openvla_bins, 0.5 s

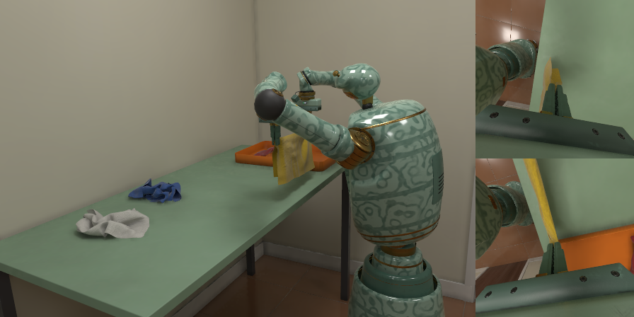R 302 -136 1829, 5 97 25, -85 -9 52, 1. L 141 -62 1564, 5 97 24, -85 -8 51, 2. Base. Camera 548, -5 -97 -24

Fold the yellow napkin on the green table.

128 128 128 128 128 128 0 128 128 128 128 128 128 1 128 128 128
